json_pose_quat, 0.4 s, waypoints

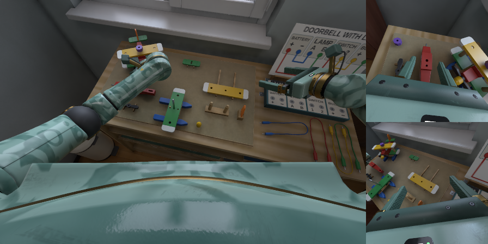R 454 -322 1020, 71 41 -57, 50 -87 0, 110. L 537 233 911, 27 73 -63, 94 -33 2, 56. Base. Camera 104 -1 1419, 41 0 -91, 0 -100 0
{"right": {"position": [0.454, -0.322, 1.020], "rotation": [0.122, -0.856, -0.229, -0.448], "gripper": 0.110}, "left": {"position": [0.537, 0.233, 0.911], "rotation": [0.243, -0.733, -0.525, -0.358], "gripper": 0.056}, "base": [0.000, 0.000, 0.000]}

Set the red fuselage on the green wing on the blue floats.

{"left": {"position": [0.549, 0.246, 0.901], "rotation": [0.261, -0.714, -0.559, -0.332]}}
